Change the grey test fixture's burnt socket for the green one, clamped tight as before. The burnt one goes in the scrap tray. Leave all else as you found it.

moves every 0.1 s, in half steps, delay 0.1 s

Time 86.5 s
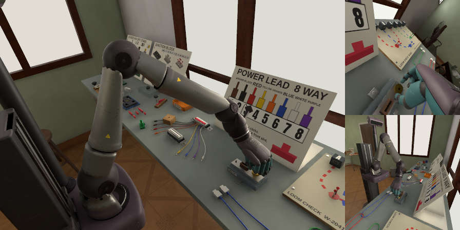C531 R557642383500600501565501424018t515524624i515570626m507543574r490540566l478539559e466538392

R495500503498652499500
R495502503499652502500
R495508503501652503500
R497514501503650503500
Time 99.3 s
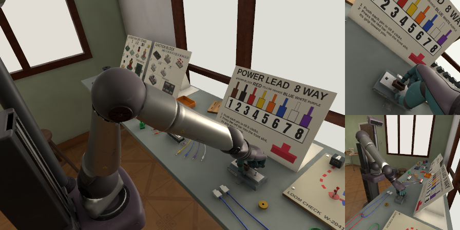C531 R552649391500600500581500558017t515524624i515568625m506543571r490540563l479539557e473539342

R498480499i501488497m500500497l501500498
R498464499m500500497r500500497l500500498
R497452501m500500497l500500498
R494448504m500500497r500501497l500500498
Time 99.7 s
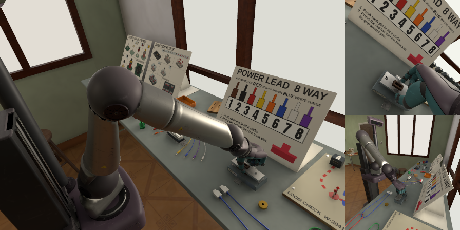C531 R552645391500600500581500558017t515524624i515568625m506543567r490540560l479540554e471538342

R492452512
R478466535m500501498r500501498l500501498
R466480560
R447492590
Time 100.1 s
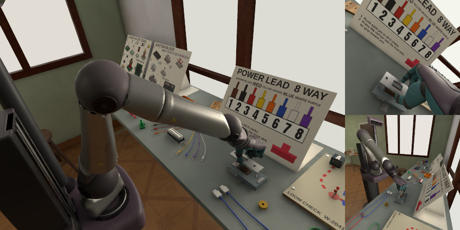C531 R550639394500600500581500558017t515524624i515568625m506544564r490541557l478541552e466535344

R437496610m500501498r499501499l500501499
R432498617
R434502613
R444518593
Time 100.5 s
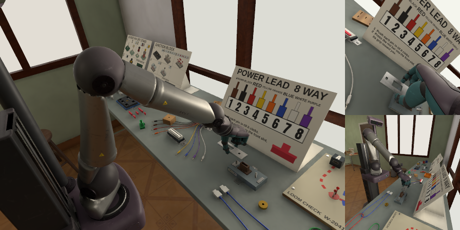C531 R541638411500600500581500558017t515524624i515568625m506545562r490542556l478542551e462532355

R459538569
R474556542
R487566521
R493564508
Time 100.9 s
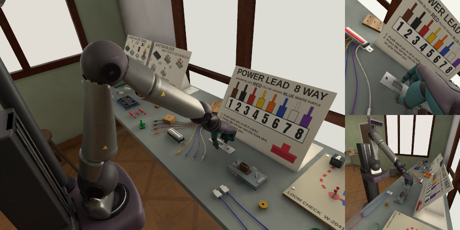C531 R534646423500600500581500558018t515524624i515568625m506545562r490542556l478542551e463532368

R497556501
R496542499
R499528497
R499514497
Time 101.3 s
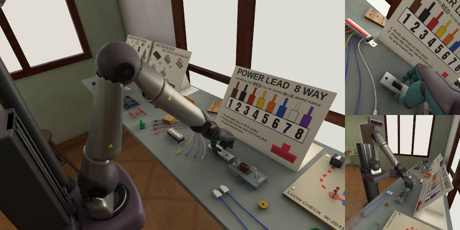C531 R534654423500600500581500558018t515524624i515568625m506545562r490542556l478542551e468534372

hold
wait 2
Rt500506499i501494499
R499500497t500501500i500500501
R499492497t500498500i500502500
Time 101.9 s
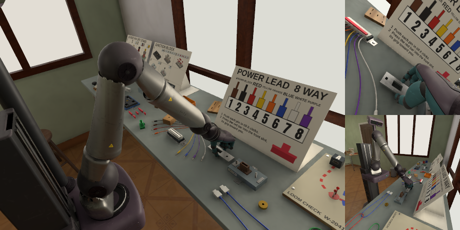C531 R534654423500600500581500558018t515524624i515568625m506545562r490542556l478542551e468534372

R499482497t500496500i500505500
R498460499t500495500i500507500m500499503r500499502l500499501
R499438497t500496500i500506500m500499506r501497503l501497503
R504424489t500498500i500503500m500500507r500499506l500499504
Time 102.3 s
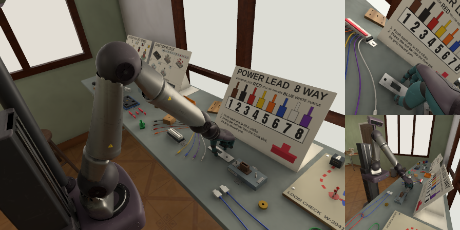C531 R534652423500600500581500558024t515519625i515573626m506545563r490542557l478542551e467534371

R512424477m500500506r500500504l501499503
R527440450m500500505r500500503l500501504
R540462423m500499504r500500502l501499504
R555482396r500500502l501499504
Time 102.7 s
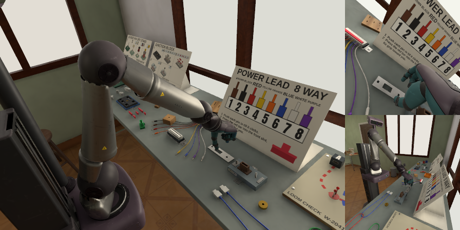C531 R536641420501600500581500558027t515517624i515576626m506544571r490540562l478540556e461531364

R562492381r500500502
R560500387r500500502l500500501
R549506402t500501500r500500502
R533510431
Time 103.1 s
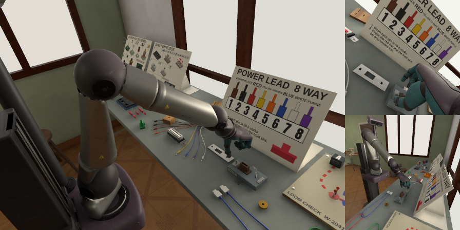C531 R545639403500600500581500558027t515517624i515576626m506543574r490540565l479539560e464533351

R521514456
R509512478
hold
hold
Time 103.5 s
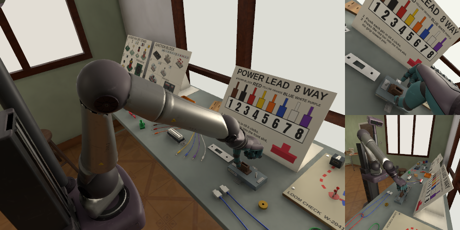C531 R550641394500600500581500558026t515518625i515576626m506543574r490540566l479539560e467535344

hold
hold
R500508500t500505500i500495500
R500518500
R500526500t500505500i500494500
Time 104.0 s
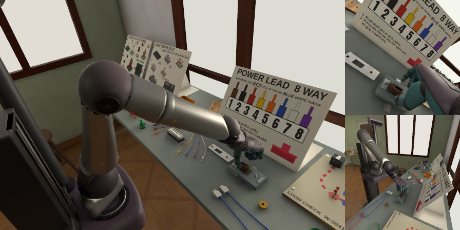C531 R550642394500600500581500558025t515519625i515575626m506543574r490540566l479539560e467535344

R500526500t500505500i500494500
R500518500t500504500i500494500
Rt500505500i500494500
Rt500505500i500494500
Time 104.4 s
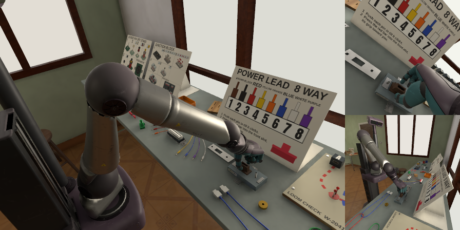C531 R550646394500600500581500558014t515525625i515567626m506543574r490540566l479539560e470537344

Rt500505500i500494500
R498500499t500505500i501494500
Rt500505500i501494500
Rt500505500i501494500
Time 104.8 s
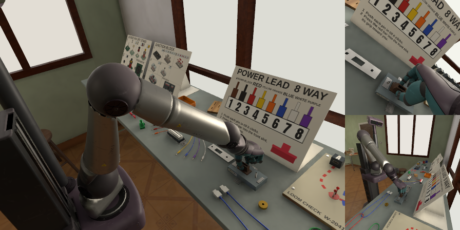C531 R550646394500600500581500558004t515532625i516559626m506543574r490540566l479539560e471537344

Rt500503499i500496499
Rt500507497i501492496m500500499r500500498l500500498
Rt501512496i502488495m500500497r500500497l501500497
Rr500500497
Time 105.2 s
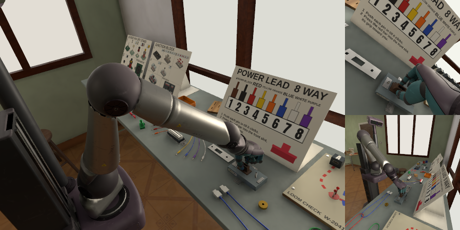C531 R550646394500600500581500558003t515532624i516557625m506543573r490540565l478539558e471537344

Rm500500497r500500497l501501497
Rm500500497r500500497
R498496499m500500497r500500497l500500498
R498490499m500500497r500500497l500500498
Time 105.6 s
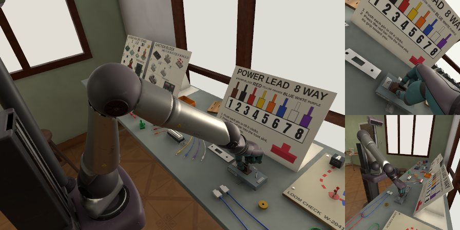C531 R550646394500600500581500558002t515533624i516557625m506543570r490540561l479540555e471537344

R498480499
R499462497m500500497r500501497l500501498
R498448499
R495442509m500500497l500501498
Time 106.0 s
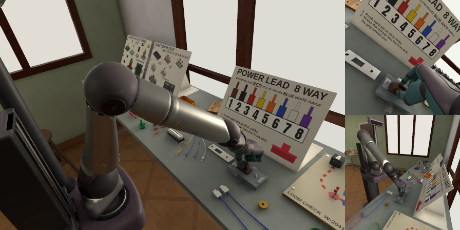C531 R550643394500600500581500558002t515533624i516557625m507544566r490541558l479540553e467535344

R490444524500502500500
R478450554m500501498r500501499l500501499
R467456582500504500500
R458460610500506500500
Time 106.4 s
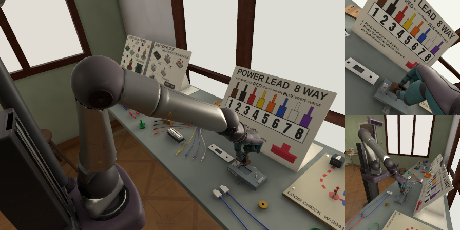C531 R548634399500600500582500557003t515533624i516557625m507544563r490541556l478541551e462532350

R451464631500508500500r499502499
R445470642500508500500
R444476646500508500500
R443482648502508501500
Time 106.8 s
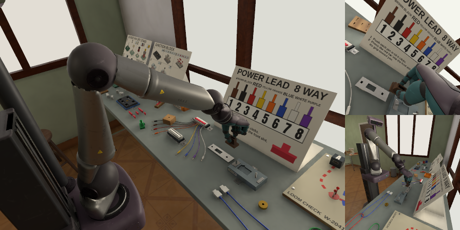C531 R542630417500600499584500555003t515533624i516557625m507545563r490543556l478542551e458530360

R443488648503508499500e499504567
R443492650501508498500
R443496648501508498500
R443496648501510498500
